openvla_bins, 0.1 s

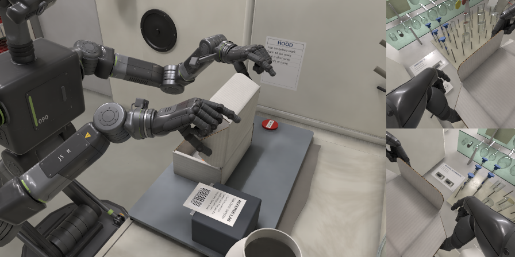R 57 12 667, 83 53 19, 55 -70 -45, 57, tips 13 -3 124, 15 95 126, 6 44 74, -10 40 66, -21 39 60. L 187 -126 854, 57 80 -18, -24 37 90, 56, tips 14 3 124, 15 -94 125, 6 -43 75, -10 -40 66, -21 -39 59. Base. Camera 1542, -1 -81 -59

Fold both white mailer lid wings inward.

128 122 133 116 122 130 142 128 129 128 128 128 128 128 128 128 128 128 128 128 128 128 122 129 123 136 135 124 140 128 127 128 128 128 128 128 128 128 128 128 128 128 128 128 128 128 128
